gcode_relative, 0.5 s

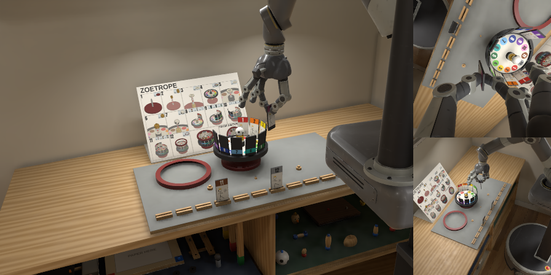R 557 157 1003, 6 4 -100, 80 59 7, 0, tips 0 -11 175, 30 94 176, 0 9 178, -30 95 177. Base. Camera -548 529 1414, 91 -13 -40, -17 -98 -7

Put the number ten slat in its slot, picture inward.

G91 G1 X79.2 Y107.6 Z-2.5 A-1.0 B1.1 C20.7 S0.0
